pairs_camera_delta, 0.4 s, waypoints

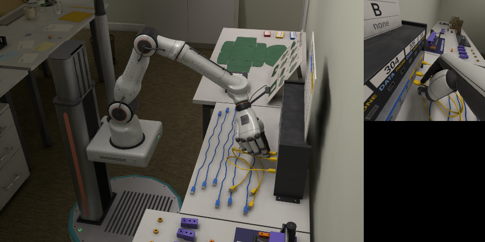R 345 125 1703, 50 78 38, -23 55 -81, 3, tips 21 46 177, 23 79 179, 9 62 106, -14 57 93, -30 55 85. Base. Camera 1144, -3 -83 -55

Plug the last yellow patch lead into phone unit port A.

position x=+0 y=+0 z=+0 rotation rx=+0.0 ry=-0.1 rz=+0.2 grip=-3 thumb thumb_x=+2 thumb_y=+20 thumb_z=-6 index index_x=+3 index_y=-18 index_z=-8 middle middle_x=+0 middle_y=-1 middle_z=-6 ring ring_x=+0 ring_y=+0 ring_z=-4 little little_x=+1 little_y=+0 little_z=-4 | base forward=+0 left=+0 turn_left=+0.0
